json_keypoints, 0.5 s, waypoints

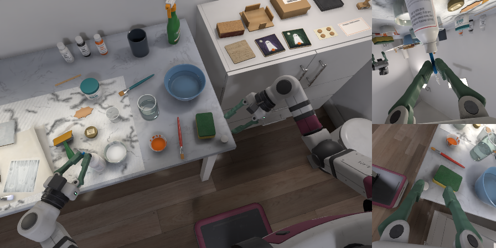R 462 -19 94, -4 71 -70, 99 11 4, 44. L 464 478 148, 79 -58 -21, 58 81 -3, 6. Camera 169 231 868, 39 -11 -91, -28 -96 -1
{"right": {"points": [467.4, -104.9, 177.7, 430.4, -22.8, 92.2, 493.8, -16.1, 95.0]}, "left": {"points": [369.0, 547.7, 172.8, 471.4, 489.1, 147.1, 456.0, 467.7, 148.0]}}

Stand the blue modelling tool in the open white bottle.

{"right": {"points": [467.3, -103.9, 178.3, 430.4, -23.0, 91.5, 493.8, -16.1, 94.5]}, "left": {"points": [368.6, 547.0, 159.2, 471.4, 489.2, 133.1, 456.0, 467.6, 134.0]}}
